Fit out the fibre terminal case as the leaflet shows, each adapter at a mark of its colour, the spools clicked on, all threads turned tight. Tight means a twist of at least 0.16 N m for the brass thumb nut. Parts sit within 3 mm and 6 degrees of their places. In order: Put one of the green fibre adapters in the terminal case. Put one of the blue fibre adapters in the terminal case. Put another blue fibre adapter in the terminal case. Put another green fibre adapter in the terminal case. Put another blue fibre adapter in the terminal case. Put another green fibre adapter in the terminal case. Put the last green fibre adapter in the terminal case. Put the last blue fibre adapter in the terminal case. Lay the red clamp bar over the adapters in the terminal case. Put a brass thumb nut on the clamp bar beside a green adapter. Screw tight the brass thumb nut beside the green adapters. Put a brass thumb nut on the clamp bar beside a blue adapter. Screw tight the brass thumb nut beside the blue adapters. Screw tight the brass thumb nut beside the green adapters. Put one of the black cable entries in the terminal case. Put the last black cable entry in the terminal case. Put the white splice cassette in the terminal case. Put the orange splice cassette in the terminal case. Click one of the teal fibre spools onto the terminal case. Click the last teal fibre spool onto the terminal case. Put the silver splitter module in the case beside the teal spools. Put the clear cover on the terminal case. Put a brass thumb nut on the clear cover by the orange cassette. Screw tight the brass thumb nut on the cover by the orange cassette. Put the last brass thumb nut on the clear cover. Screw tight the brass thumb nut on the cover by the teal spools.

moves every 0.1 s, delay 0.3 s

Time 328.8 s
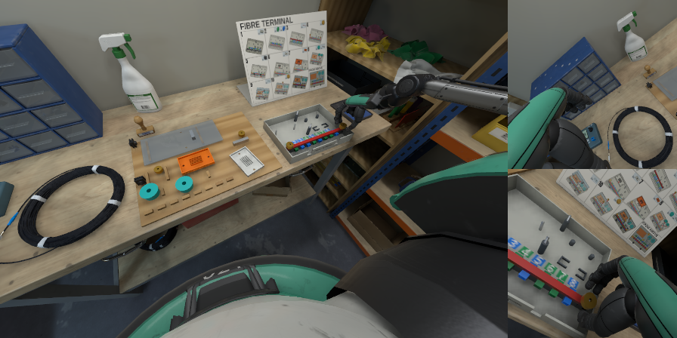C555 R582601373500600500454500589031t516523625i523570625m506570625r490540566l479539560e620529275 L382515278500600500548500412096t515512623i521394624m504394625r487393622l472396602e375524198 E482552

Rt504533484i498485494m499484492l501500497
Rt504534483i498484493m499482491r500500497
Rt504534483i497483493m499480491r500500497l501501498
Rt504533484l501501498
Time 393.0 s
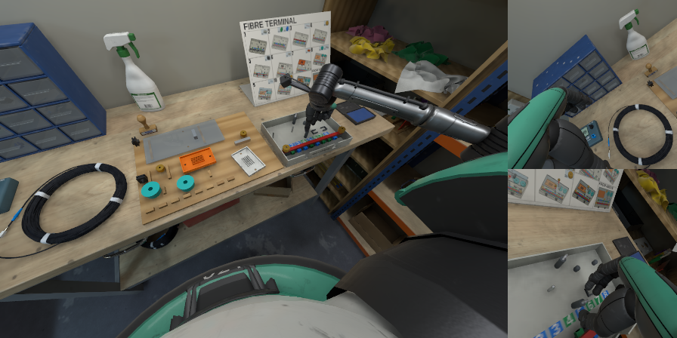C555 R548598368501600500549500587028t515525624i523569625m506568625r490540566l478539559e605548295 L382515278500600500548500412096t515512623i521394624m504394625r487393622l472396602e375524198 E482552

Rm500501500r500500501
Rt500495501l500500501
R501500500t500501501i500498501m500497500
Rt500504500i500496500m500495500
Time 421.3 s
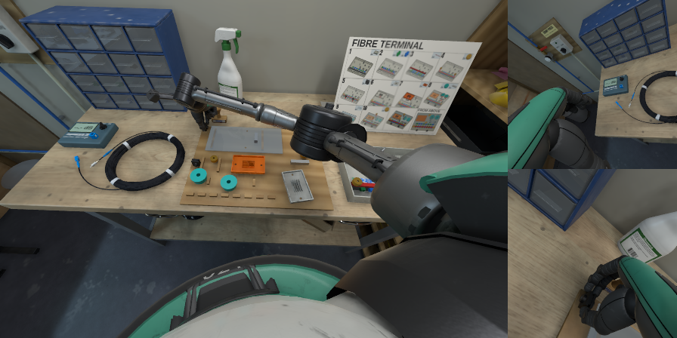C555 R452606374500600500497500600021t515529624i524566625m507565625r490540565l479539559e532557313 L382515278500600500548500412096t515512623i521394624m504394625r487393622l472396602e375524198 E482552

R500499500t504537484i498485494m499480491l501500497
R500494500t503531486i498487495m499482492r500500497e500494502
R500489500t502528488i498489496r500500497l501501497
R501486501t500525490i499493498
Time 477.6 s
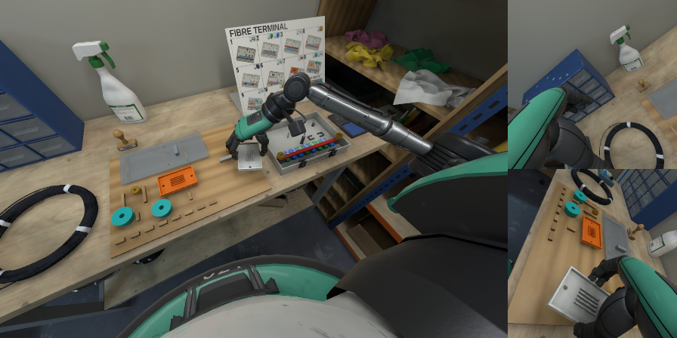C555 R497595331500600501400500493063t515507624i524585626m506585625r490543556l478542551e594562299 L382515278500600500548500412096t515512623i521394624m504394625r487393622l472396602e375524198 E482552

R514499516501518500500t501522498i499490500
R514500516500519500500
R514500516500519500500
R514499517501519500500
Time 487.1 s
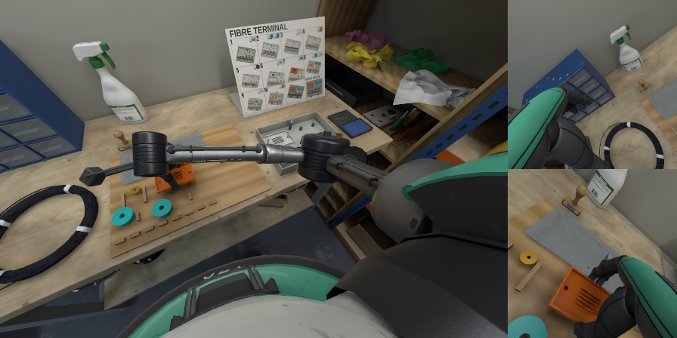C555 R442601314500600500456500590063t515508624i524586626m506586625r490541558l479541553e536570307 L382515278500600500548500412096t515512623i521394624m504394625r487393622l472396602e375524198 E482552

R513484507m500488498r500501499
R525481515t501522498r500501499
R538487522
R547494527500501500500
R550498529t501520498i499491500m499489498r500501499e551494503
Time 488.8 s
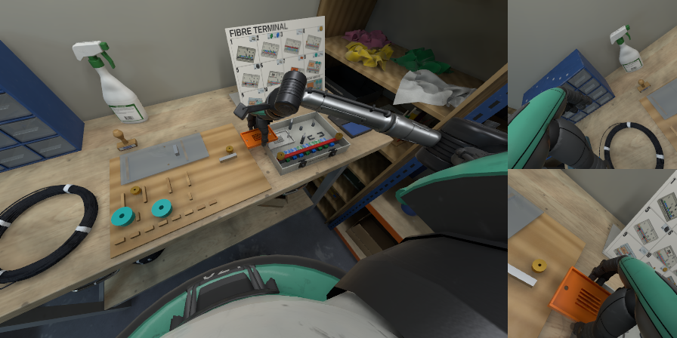C555 R503595351501600500458501591063t515508624i524586625m506585625r490543556l478542551e594556301 L382514278500600500548500412096t515512623i521394624m504394625r487393622l472396602e375524198 E482552

R516516509
R507509504
hold
hold
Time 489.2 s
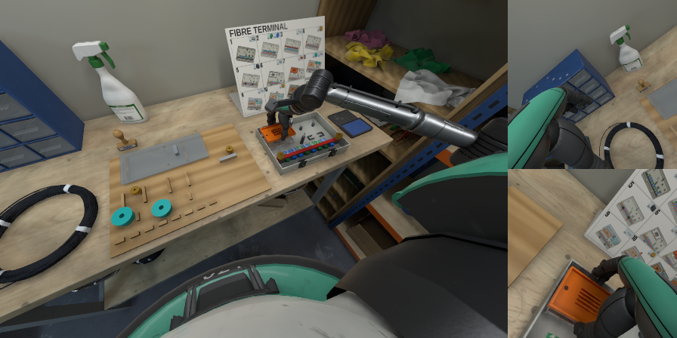C555 R520598361502600500459501591063t515508624i524586625m506585625r490543556l478542551e603551295 L382514278500600500548500412096t515512623i521394624m504394625r487393622l472396602e375524198 E482552

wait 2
R499503500
R499505500500499500500
R500505499
hold
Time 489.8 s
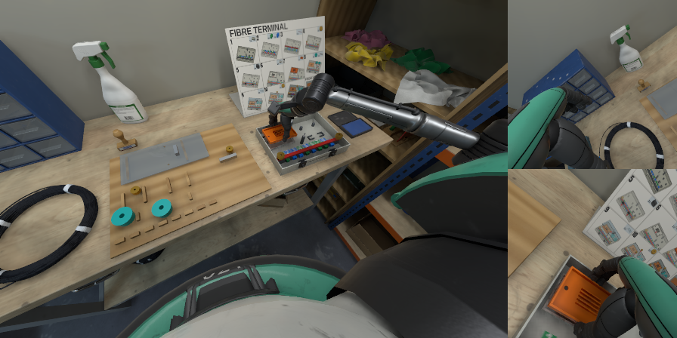C555 R522601362502600500459501591063t515508624i524586625m506585625r490543556l478542551e604551295 L382514278500600500548500412096t515512623i521394624m504394625r487393622l472396602e375524198 E482552

R501503499502500501500
R500505499504500502500
R500506499506500502500
R500506498505500502500
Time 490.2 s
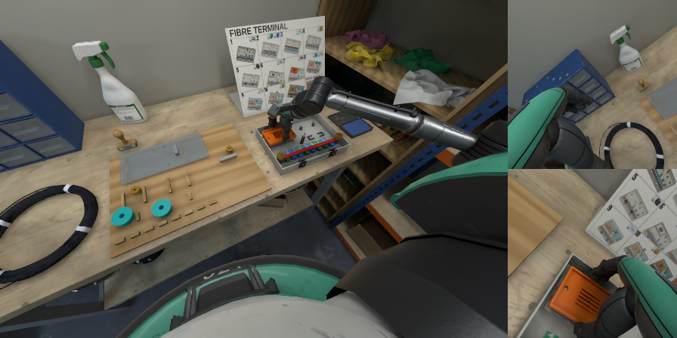C555 R522602362502600500458501591063t515508624i524586625m506585625r490543556l478542551e604552294 L382514278500600500548500412096t515512623i521394624m504394625r487393622l472396602e375524198 E482552

R500506499503500502500e504496497
R500505499
Rt500521498i500490500
R500501500
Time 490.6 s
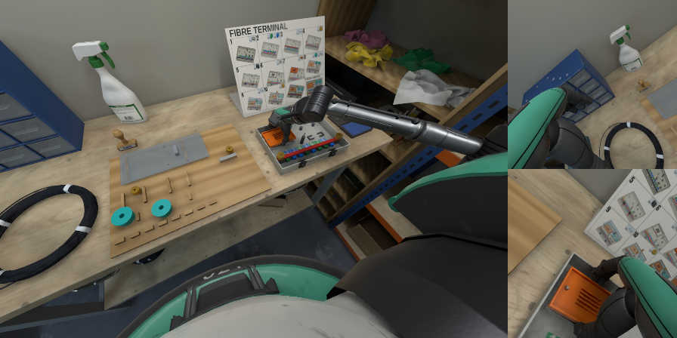C555 R522605362499600507458494591063t515508624i523586626m506585625r490543556l478542551e606552292 L382514278500600500548500412096t515512623i521394624m504394625r487393622l472396602e375524198 E482552

Rt500522498
Ri500489499m500488498
Rt500517499i500492500m500491499
R500500499t500506500i500497500m500497500
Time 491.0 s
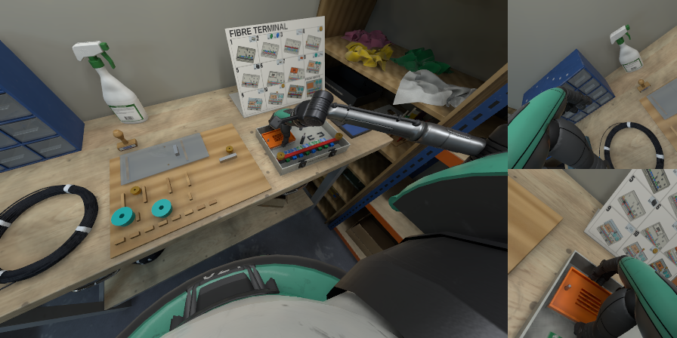C555 R522606362498600507458492591063t514508624i524586626m506586625r490543556l478542551e606551292 L382515278500600500548500412096t515512623i521394624m504394625r487393622l472396602e375524198 E482552

Rt500499500i500501500m500501500
Rt500499500i500501500m500501500
R500499499t500498500i500502500m500502500
R500494499t500498500i500502500m500503500
R500488499t500497500i500502500m500503500
R501482499i500502500
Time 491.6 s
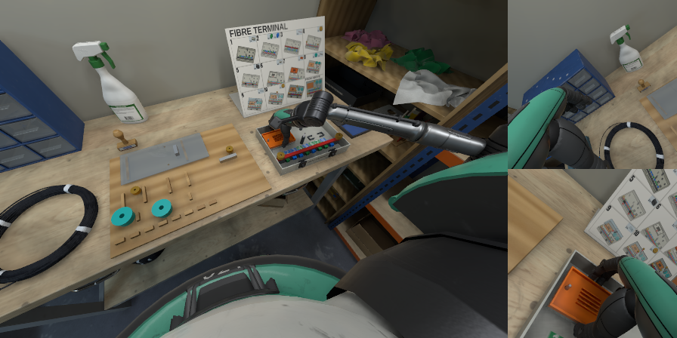C555 R522606362498600507459492591066t514506624i524588626m506587626r490543556l478542551e606551292 L382515278500600500548500412096t515512623i521394624m504394625r487393622l472396602e375524198 E482552

R501480499i500501500r500499504l500499503
R500480500
R500482500t501500500r500498507l501498506
R500489500
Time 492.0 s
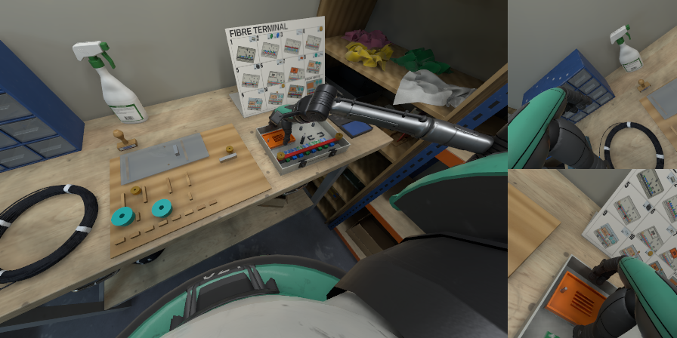C555 R522602361498600508458492591071t514504624i524590626m506590626r490543556l478542551e607549292 L382515278500600500548500412096t515512623i521394624m504394625r487393622l472396602e375524198 E482552

Rr500500504l500500503
Rr500500502l500500502
Rr500500502l500500502
hold
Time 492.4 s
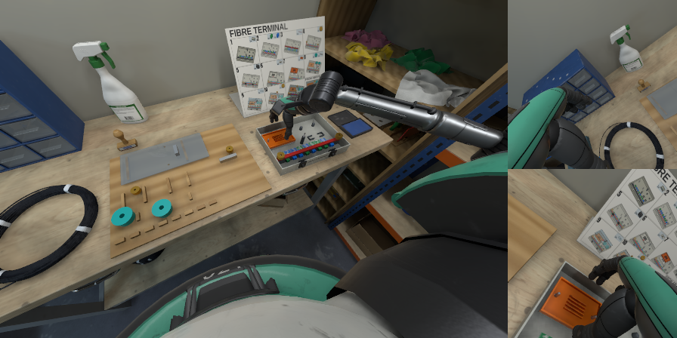C555 R522595361498600507458492591072t515503624i524590626m506590626r490541563l479539557e607547292 L382515278500600500548500412096t515512623i521394624m504394625r487393622l472396602e375524198 E482552

Rt500498500i499502500m500495499
Rt500494500i496508500m499477491
Rt500488499i494512499m499458469r500500501
Rt500487499i493512498m500461455
Rt500490498
Rt500495499m501494479
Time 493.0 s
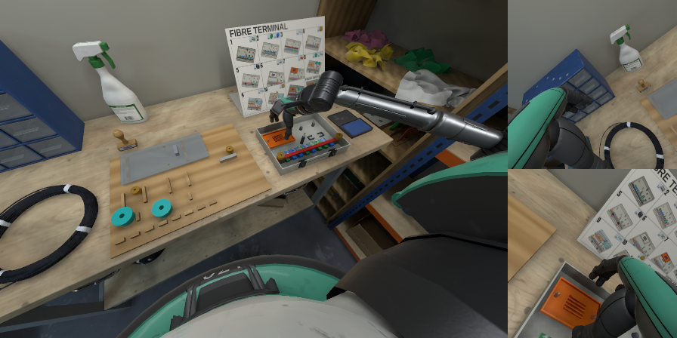C555 R522595361498600507458493591071t515501624i523593626m505583624r490541565l479539559e607547292 L382515278500600500548500412096t515512623i521394624m504394625r487393622l472396602e375524198 E482552

Rm501499491
Ri499501500
hold
hold
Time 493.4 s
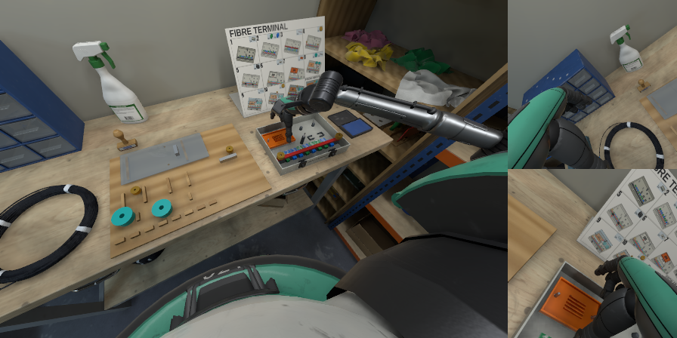C555 R522595361498600507458493591071t515488623i516605624m505544579r490541566l479539559e607547292 L382515278500600500548500412096t515512623i521394624m504394625r487393622l472396602e375524198 E482552

R490500492501495498500t500503501i500492502
R479500483501491497500t500508502i500488502
R469500475502486496500t500511501i500488501
R463499470502484495500t500512501i500488500
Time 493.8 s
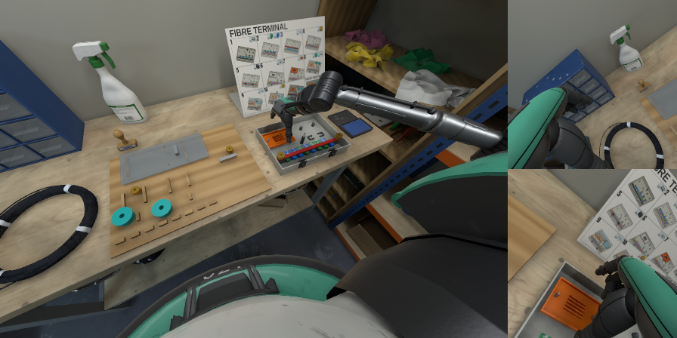C555 R522595361498600507458493591072t515488623i515606624m506544574r490541566l479539559e607547292 L382515278500600500548500412096t515512623i521394624m504394625r487393622l472396602e375524198 E482552

R459499466502482495500t500510500i500490500
R459500466503481495500t500510500i500495500
R459501466503481495500t500502500i500496500
R459500466503482495500t501515500i501483499m500500498r500500498l500500499e475512516
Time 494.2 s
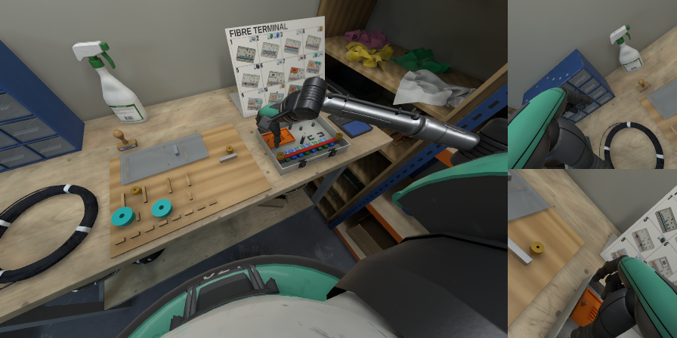C555 R509595350503599510440493580051t515500625i515589625m506544574r490541566l479539559e603551295 L382515278500600500548500412096t515512623i521394624m504394625r487393622l472396602e375524198 E482552

R459499465504482496500t500502500i500499500m500500501r500499500l500500501e473510516
R459499466504481496500t500502500m500500501
R459500466504481496500m500500501
R459500466504481497500
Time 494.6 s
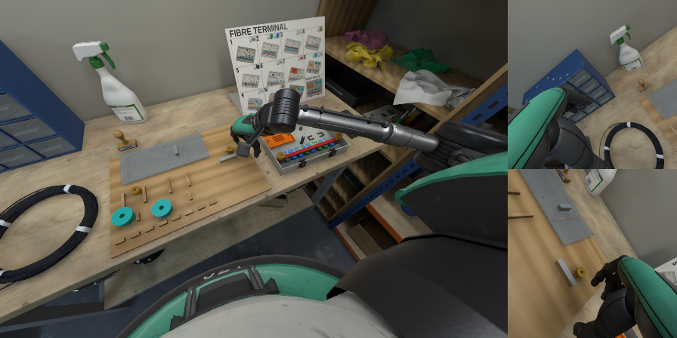C555 R492596336507598516421495561034t515511625i516577625m506544573r490541565l479539559e594557301 L382515278500600500548500412096t515512623i521394624m504394625r487393622l472396602e375524198 E482552

R460500466505482498500
R461500466505482498500
R461500466505481498500
R460500466505481498500e460503510
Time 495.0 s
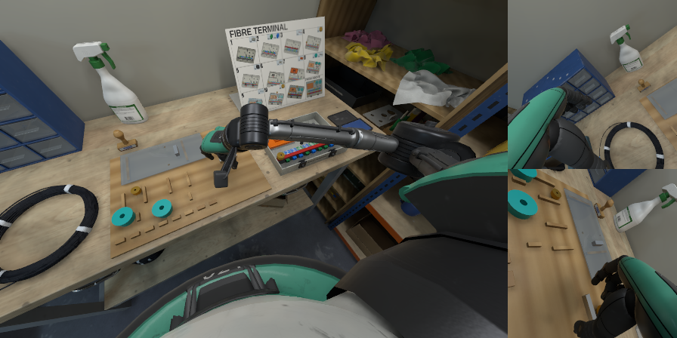C555 R475596322507597524407497537039t515509625i515584625m506544574r490540566l478539560e580562307 L382515278500600500548500412096t515512623i521394624m504394625r487393622l472396602e375524198 E482552

R460500466506481498500e460501508
R460501466506482499500e460501505
R460502466505482500500
R463505467505482500500
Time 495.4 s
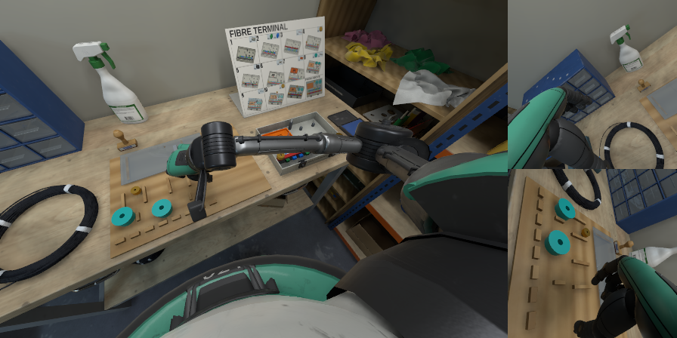C555 R460596310503595532401498514039t515509625i515584625m506544574r490540566l478539560e564565311 L382515278500600500548500412096t515512623i521394624m504394625r487393622l472396602e375524198 E482552

R471511474504485500500
R481516483503490501500
R491512492
hold
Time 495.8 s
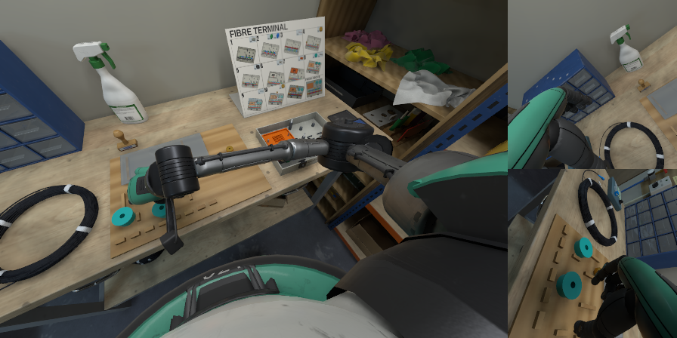C555 R442597294494591540401501485039t515509625i515584625m506544574r490540566l478539560e547566312 L382515278500600500548500412096t515512623i521394624m504394625r487393622l472396602e375524198 E482552

R500501500
hold
R501501500
R502507501
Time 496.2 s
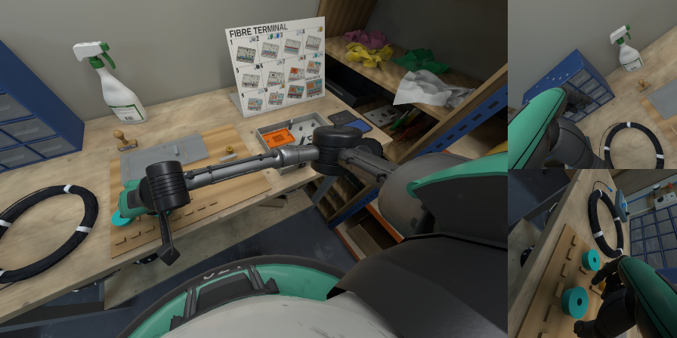C555 R438601291491591542402500479039t515509625i515584625m506544574r490540566l478539560e543567310 L382515278500600500548500412096t515512623i521394624m504394625r487393622l472396602e375524198 E482552

R502514501
R502517501
R501514501
R500508500
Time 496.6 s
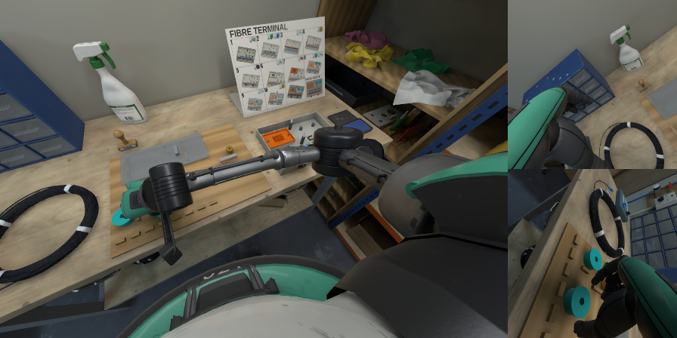C555 R438602291491591541402500479039t515509625i515584625m506544574r490540566l478539560e544568310 L382515278500600500548500412096t515512623i521394624m504394625r487393622l472396602e375524198 E482552

R500503500
hold
Rt500501499i500497500
Rt500507499i500492500
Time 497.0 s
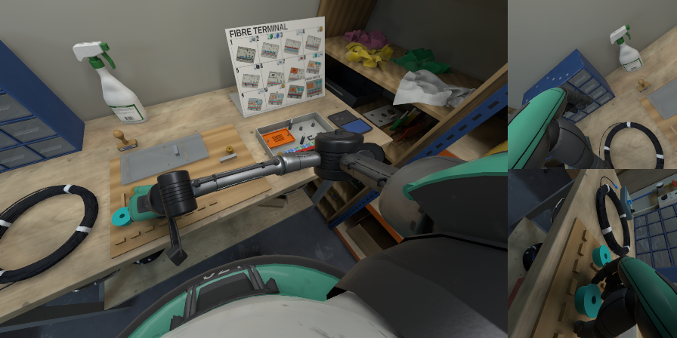C555 R439608291491591541402500479039t515509625i515584625m506544574r490540566l478539560e545570309 L382515278500600500548500412096t515512623i521394624m504394625r487393622l472396602e375524198 E482552

Rt500501500i500497500
Rt501511499i501489499m500500499r500501499l500500499
Rt500501500i500498500m500499500r500501500
Rt500504500i500495500m500500501
Rt500501500m500500501r500500501l501500500
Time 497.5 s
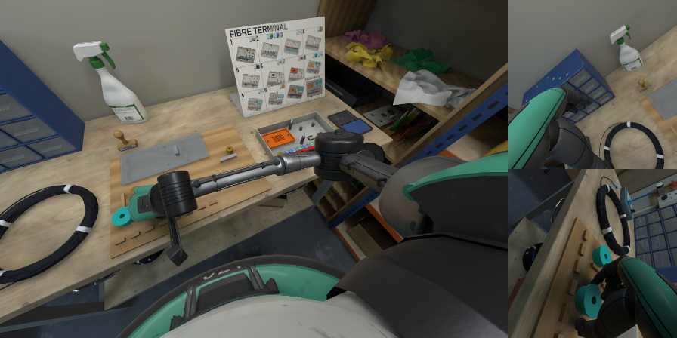C555 R439608291491591541402500479034t515513624i515580625m506544574r490540566l478539560e545570309 L382515278500600500548500412096t515512623i521394624m504394625r487393622l472396602e375524198 E482552

Rt500514498i501486497m500500498r500500499l501500499
Rt500501500i500499500m500500499r500499500l500500501
Rt500505500i500495500
R500499500t501513498i501487498m500500498r500500498l500500498
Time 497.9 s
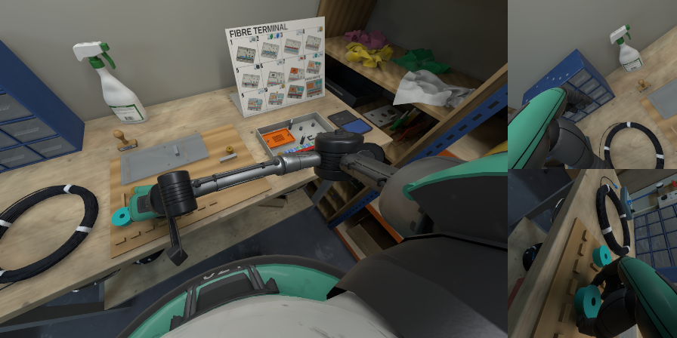C555 R439608291491591541402500479027t515517624i515574625m506543575r490541566l478540559e545570309 L382515278500600500548500412096t515512623i521394624m504394625r487393622l472396602e375524198 E482552

R500494500t502518496i502482495m500500497r500500497
R500489500t501513498i501487497m500500497
R500487500t501511498i501489498m500500497r500500497l501501498
R500487500t501508499i501492499m500500497r500500497l501501498
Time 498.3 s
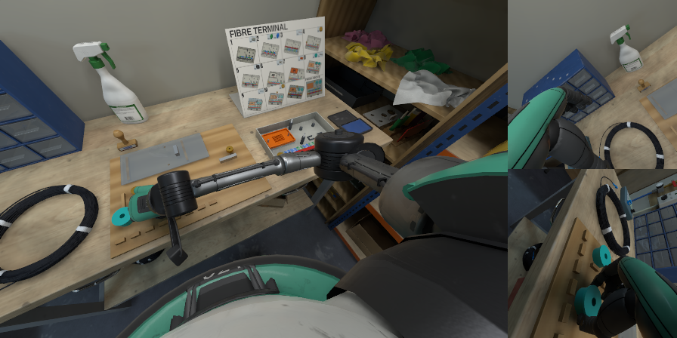C555 R439608291491591541402500479023t515520624i515572625m506543573r490540565l478539559e545570309 L382515278500600500548500412096t515512623i521394624m504394625r487393622l472396602e375524198 E482552

Rt500506499i500494499m500500497l500500498
Rt500504499i500495499m500500497r500501498l500500498
Rt500503500i500496500m500501499
Ri501497500m500500501r499501500l501500500
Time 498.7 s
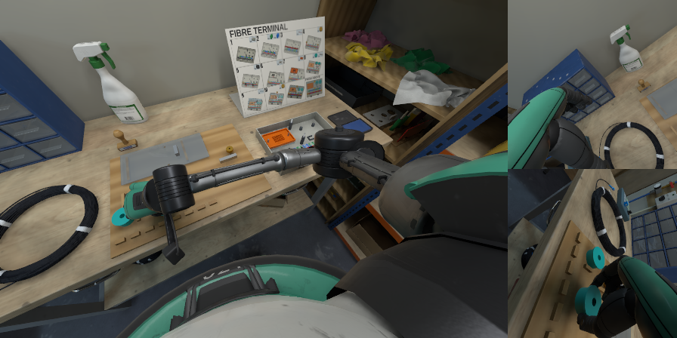C555 R439604291491591541402500479022t515520624i515572625m506543569r490540561l479540556e544569310 L382515278500600500548500412096t515512623i521394624m504394625r487393622l472396602e375524198 E482552

R501497501t500503500i501498500m500500503r499500502l500500502
R507488505t500503500m500500503r500500503
R515480511500502500500t500502500m500500503l500499502
R528482521500505500500r500500502l500499502e527488508
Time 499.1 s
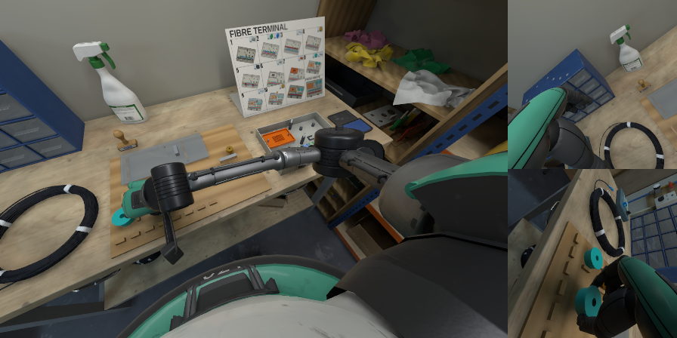C555 R439603291491591541402500479024t515519624i515572626m506544567r490541560l479540554e544568310 L382515278500600500548500412096t515512623i521394624m504394625r487393622l472396602e375524198 E482552

R539489529500506500500m500500502r500500502e541488506
R545495534501507500500i500498500m500500502e549490501
R546499534501508500500e551490496
R545500534500508500500l501500501
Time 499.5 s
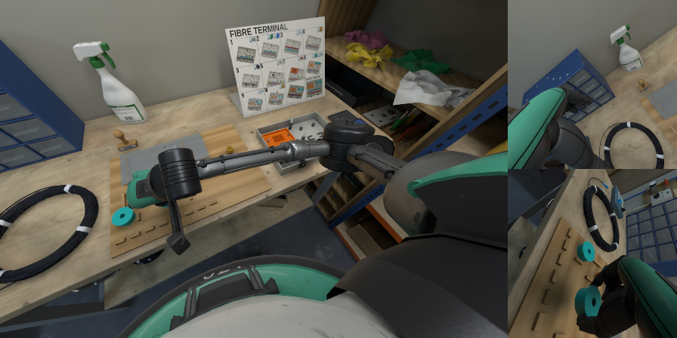C555 R445597296492591542402500482024t515518625i515572626m506543570r490541563l479539557e550565312 L382515278500600500548500412096t515512623i521394624m504394625r487393622l472396602e376524198 E482552

R545500533500507499500
R545500534501507499500r500500501
R545500534501508500500
R545500534500508500500m500500501
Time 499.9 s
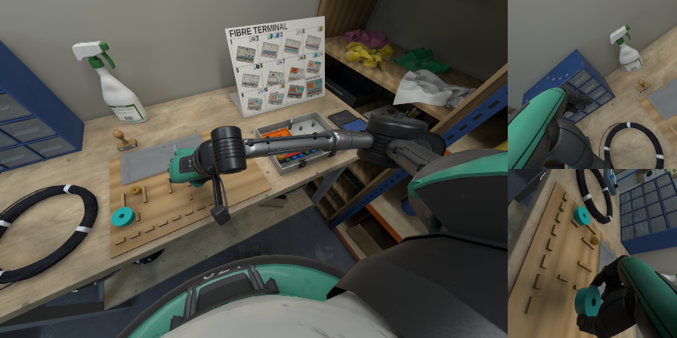C555 R463596311496590543400499493024t515519625i515573626m506543572r490541564l478539558e571561311 L382515278500600500548500412096t515512623i521394624m504394625r487393622l472396602e375524198 E482552

R546500534500507500500
R545499535501507500500
R545499535501508499500
R545500535501508499500
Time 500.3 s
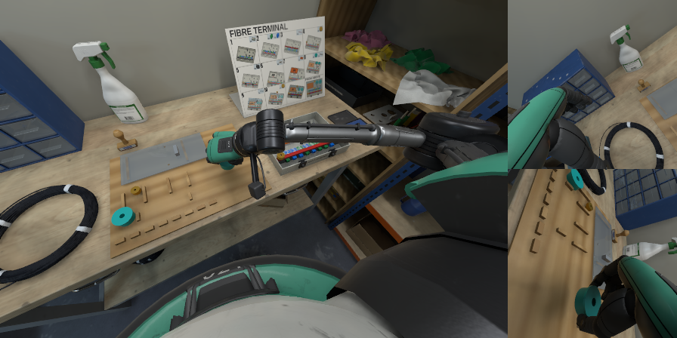C555 R482596325501590544400499503024t515519625i515573626m506543572r490541565l479539559e591554305 L382515278500600500548500412096t515512623i521394624m504394625r487393622l472396602e375524198 E482552

R545500535501508500500
R545500534501508500500
R546500535501508500500
R546500535501507499500
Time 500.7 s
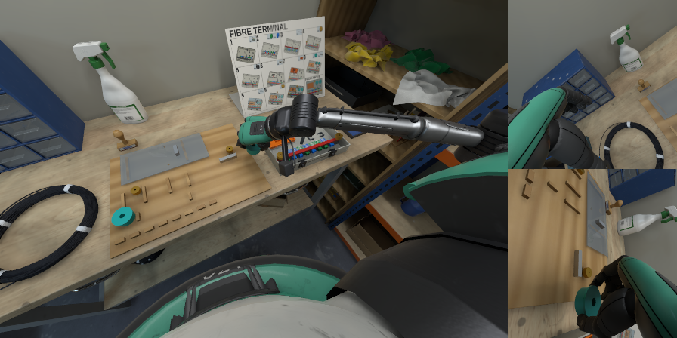C555 R501595340506589544401500514024t515519625i515573626m506543573r490541565l479539559e604546296 L382515278500600500548500412096t515512623i521394624m504394625r487393622l472396602e375524198 E482552

R546500535501507499500
R545500535501508500500
R545500535501508500500
R546499534500508500500
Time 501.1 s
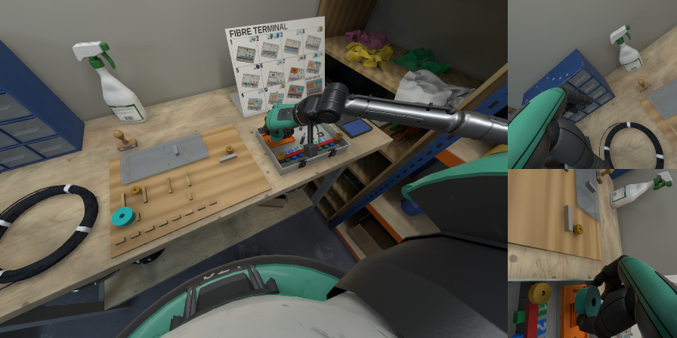C555 R518595353510589545403499523024t515519625i515573626m506543573r490541565l479539559e612540288 L382515278500600500548500412096t515512623i521394624m504394625r487393622l472396602e375524198 E482552

R546500535501507500500
R545503534501507500500
R542507532501507499500
R531514524501506499500
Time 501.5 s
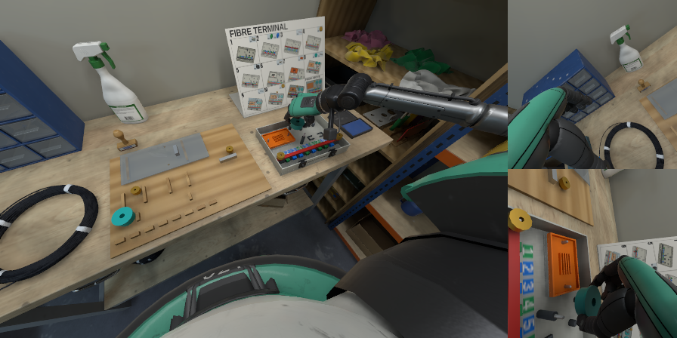C555 R539595369516589543406499535024t515519625i515573626m506543573r490541565l479539559e615537284 L382515278500600500548500412096t515512623i521394624m504394625r487393622l472396602e375524198 E482552

R519519514
R508514506
R503505501500501500500
hold
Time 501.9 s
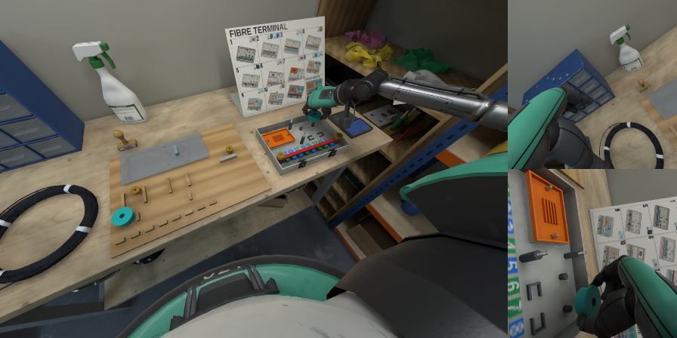C555 R556599382520588543410499543024t515519625i515573626m506543573r490541565l479539559e615537285 L382515278500600500548500412096t515512623i521394624m504394625r487393622l472396602e375524198 E482552

hold
hold
hold
R499504500
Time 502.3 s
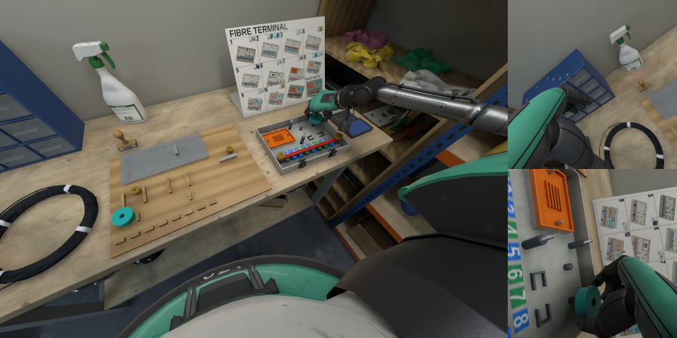C555 R558602384520588542411499545024t515519625i515573626m506543573r490541565l479539559e614538285 L382515278500600500548500412096t515512623i521394624m504394625r487393622l472396602e375524198 E482552

R499508500501499501500
R500508500
R500505500
R500504500
R500506500e499498502
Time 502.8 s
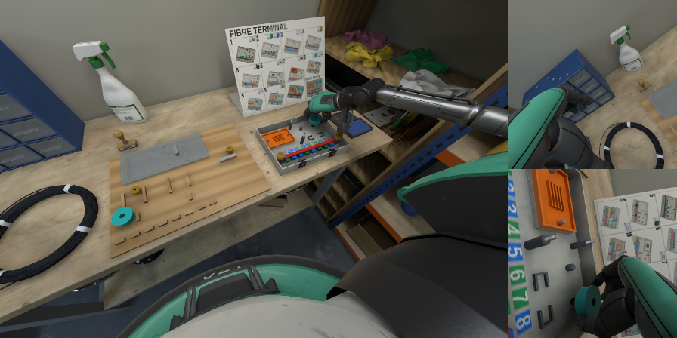C555 R558604384520588543410499544024t515519625i515573626m506543573r490541565l479539559e614539285 L382515278500600500548500412096t515512623i521394624m504394625r487393622l472396602e375524198 E482552

R500506500
R500505500
R500506500
R500505500
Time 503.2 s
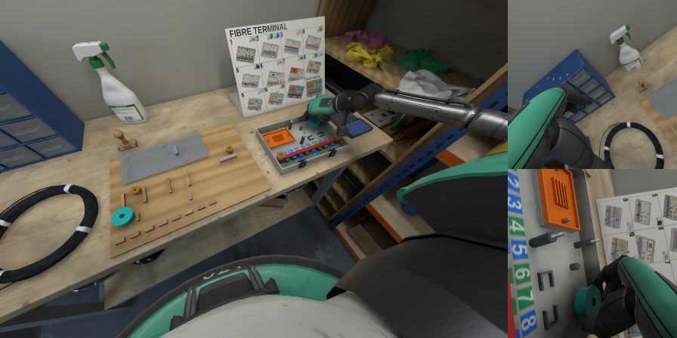C555 R558606384519588543410498544024t515519625i515573626m506543573r490541565l479539559e614539286 L382515278500600500548500412096t515512623i521394624m504394625r487393622l472396602e375524198 E482552

hold
R500501500
hold
hold
